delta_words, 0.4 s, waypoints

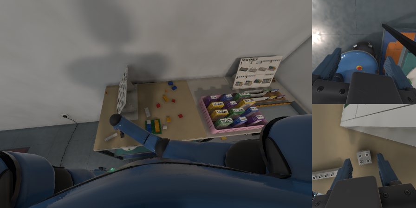R -265 782 304, -14 97 22, 85 0 52, 54. L -459 1080 -31, 0 100 0, 6 0 100, 94. Base. Camera 1681, 0 84 54, 100 0 0

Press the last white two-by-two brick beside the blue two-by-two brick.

R left 1 down 27 away 1 L right 0 B500500500
